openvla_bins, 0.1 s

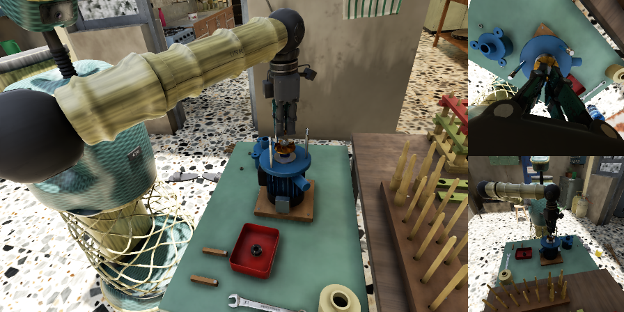R 132 -74 671, 12 82 57, 9 56 -82, 8. Camera 597, -13 -81 -57

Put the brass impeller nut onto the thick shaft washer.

128 129 129 128 128 128 1
